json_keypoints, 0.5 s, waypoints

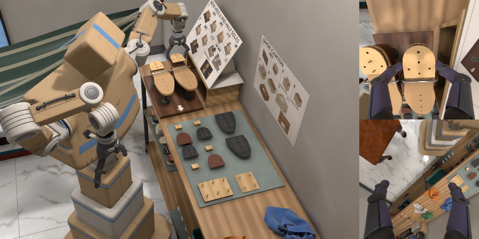R 279 -238 500, 0 0 -100, 0 100 0, 126, tips 0 -74 146, 0 74 147. L -55 751 167, 1 -1 -100, 66 75 0, 67, tips 0 42 146, 0 -42 147. Base. Camera 897 -883 1619, -35 61 -72, 86 51 1
{"right": {"points": [279.3, -237.6, 620.3, 279.1, -310.8, 500.4, 279.0, -164.7, 500.1], "thumb": [0.0, -74.4, 146.1], "index": [0.0, 73.7, 146.7]}, "left": {"points": [-55.3, 751.5, 287.2, -25.7, 783.4, 167.2, -83.5, 718.0, 167.2], "thumb": [0.0, 42.1, 146.1], "index": [0.0, -41.8, 146.7]}, "base": [0.0, 0.0, 0.000]}

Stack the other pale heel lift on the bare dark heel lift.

{"right": {"points": [279.0, -238.2, 620.2, 278.9, -311.4, 500.3, 278.9, -165.3, 500.1], "index": [0.0, 73.6, 146.8]}, "left": {"points": [-54.0, 750.0, 285.5, -29.6, 777.5, 165.7, -77.9, 722.9, 165.4], "thumb": [0.0, 38.0, 146.0], "index": [0.0, -35.6, 146.6]}}
